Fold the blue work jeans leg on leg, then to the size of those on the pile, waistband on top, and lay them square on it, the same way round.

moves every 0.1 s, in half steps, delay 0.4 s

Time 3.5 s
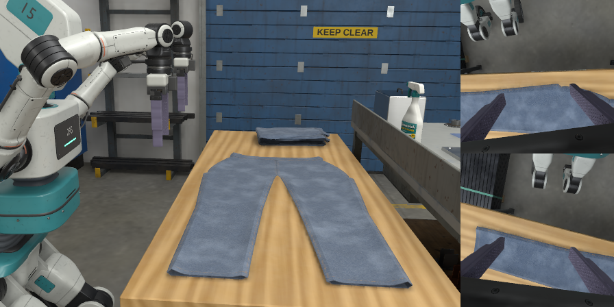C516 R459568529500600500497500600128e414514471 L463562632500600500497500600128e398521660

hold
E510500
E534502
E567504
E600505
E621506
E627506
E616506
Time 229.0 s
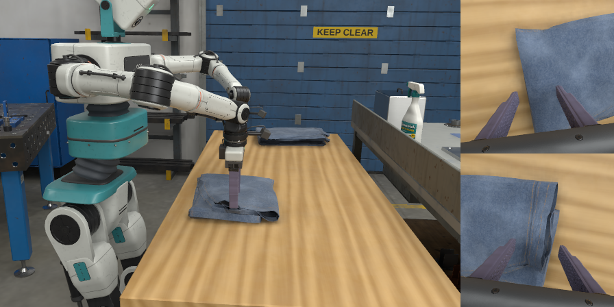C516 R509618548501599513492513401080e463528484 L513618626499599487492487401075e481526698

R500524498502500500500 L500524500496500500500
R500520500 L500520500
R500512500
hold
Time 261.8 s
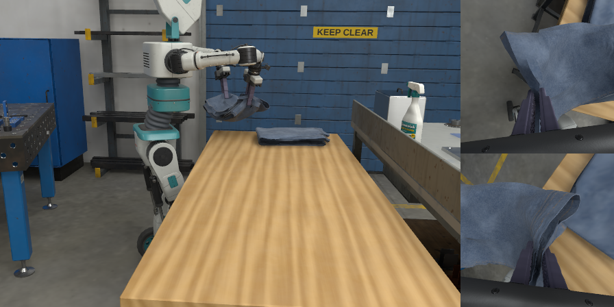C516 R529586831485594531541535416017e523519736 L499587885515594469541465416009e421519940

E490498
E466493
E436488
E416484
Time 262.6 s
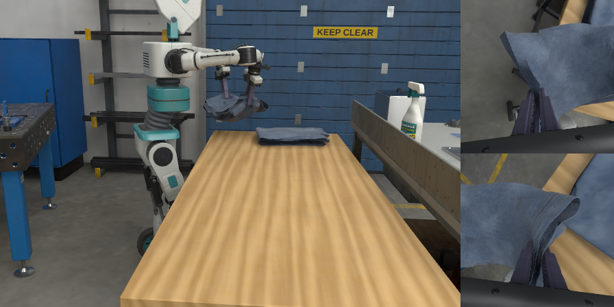C516 R528586831485594531542535416017e523519736 L499587885515594469541465416009e422519940

R500498498
hold
hold
hold
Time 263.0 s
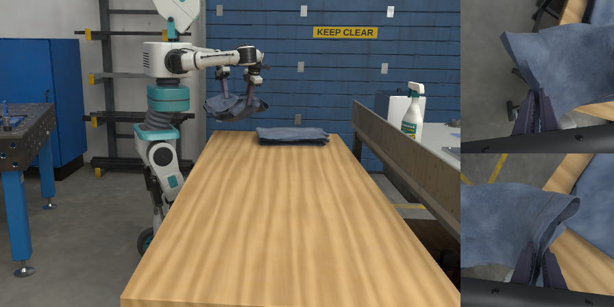C516 R528586831485594531542535416017e523519736 L499587885515594469541465416009e422519940

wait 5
B506500500
B518500500
B530500500
B531500500
B520500500
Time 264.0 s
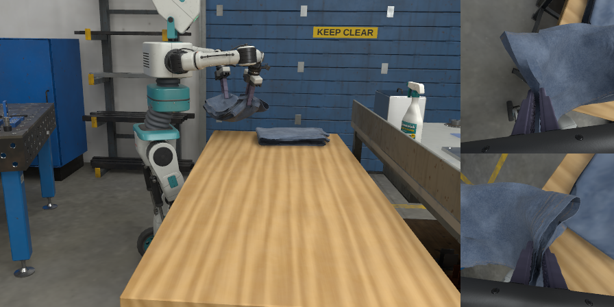C516 R528586831485594531542535416017e523519736 L499587885516594469541465416009e422519940

hold
hold
hold
hold
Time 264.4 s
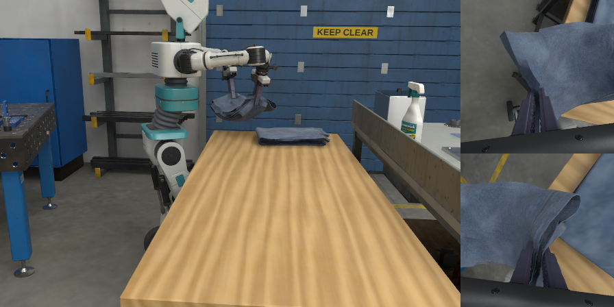C516 R540587835484594531541535416017e532519740 L510588889515594469542465416009e431519943

hold
hold
R498498500500500500500 L498498500
L500500500
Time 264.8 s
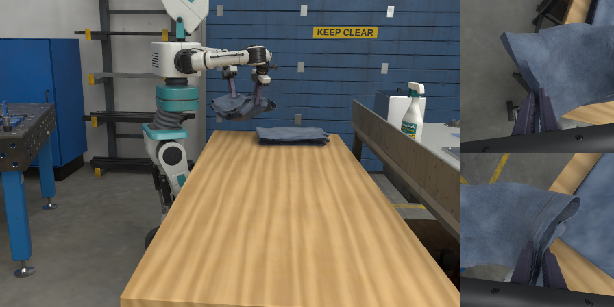C516 R539586835485594531542535416017e534519740 L510587889516594469541465416009e433519944

hold
R504498496500500500500 L500498498500500500500
R512498492500496500500 L502496492500496500500
R520498490500494500500 L504496484500492500500
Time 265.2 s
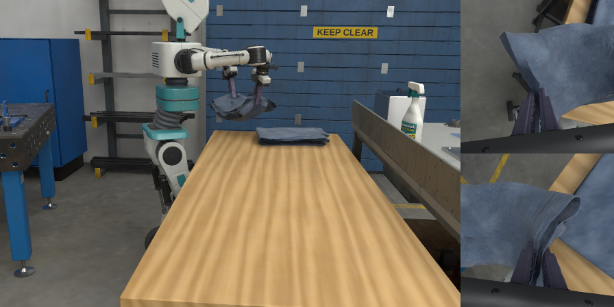C516 R539586835485594531542535416017e534520740 L510587889516594469541465416009e433519944

R526498490500492500500 L508496480500492500500
R528498488498490500500 L508498478500492500500
R530498486498490500500 L510498476500490500500
R532496484498490498500 L510498474500488500500
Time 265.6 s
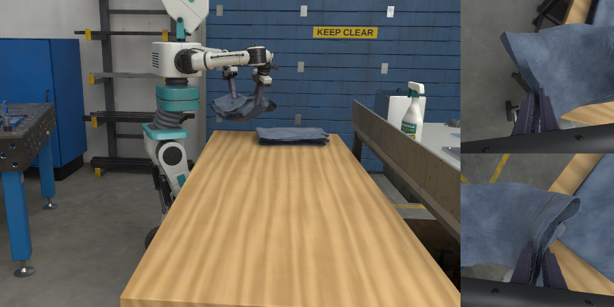C516 R541587834484594531544535417017e534520740 L510587888516594469543465417009e433519944

R536496484498488498500 L510498470500486500500
R538498484498486498500 L512498468500486500500
R538498486498486498500 L514498466500486500500
R540498484498486498500 L514498466500486500500
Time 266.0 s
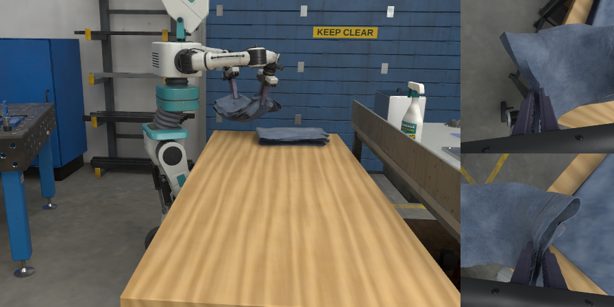C516 R547587832481594529550534420017e534521741 L513587883518594470550465420009e436518943

R542498482496484496500 L514498464500484500500
R544498482496484496500 L516498460500484500500
R546498484496484494500 L516498458500482500500e540484478
R546498484496482494500 L518500458500482500500e540480476
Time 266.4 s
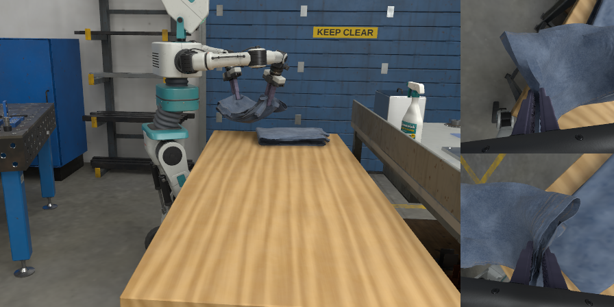C516 R556587829479594526558533426017e535522744 L516587875521594473558465426009e442517941

R546498482494482494500 L518500456500482500500
R546500484494482492500 L518500456500482500500
R548500484494480492500 L520500454500480500500
R548500484494480490500 L522500452500480500500
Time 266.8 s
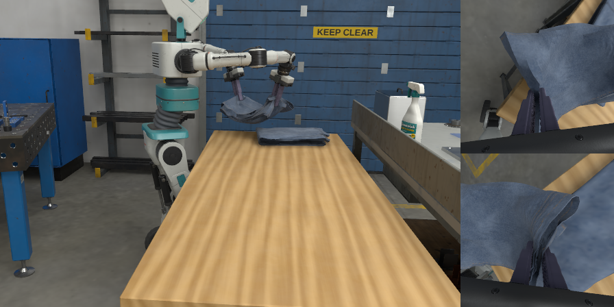C516 R565587825479595521568530433017e535522749 L520587867525594476567465434009e450515937

R546500484492482490500 L522500452500480500500
R546500484492482488500 L522500450500480500500
R546500486494480488500 L524502450500480500500
R546502486494480486500 L524502450500480500500
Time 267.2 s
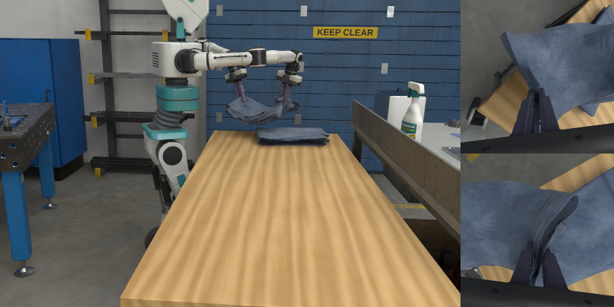C516 R575587822480597514578524442017e536522757 L524588857528594479575465444009e460512931

R546502486492480486500 L524504450500480500500e540488450
R544502486492480486500 L524504450498482500500
R542502488494482486500 L524504452498482500500
R544504488494482484500 L524504452500480500500
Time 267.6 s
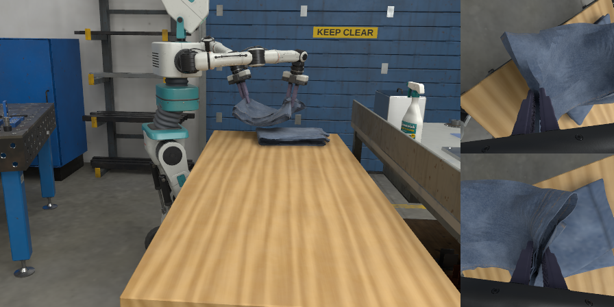C516 R585588819486599507587516453017e535522767 L530589846531594484582465455009e470510921

R542504488494482482500 L526504450500480500500
R540504488496482482500 L526504450500482500500
R538504488496482484500 L524506452500482502500
R536506490496484484500 L524506454500482500500
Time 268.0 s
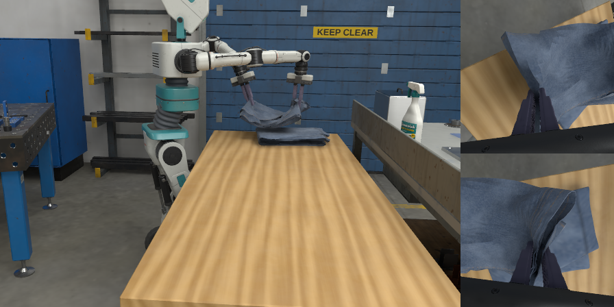C516 R594589816495600502593505465017e533523776 L535590835533594488588465467009e479509910

R534506492496484482500 L522506456498484500500
R534504490496484482500 L522506458498484500500
R530504492498486482500 L522508460500484500500
R528504492498486484500 L522508462500486500500
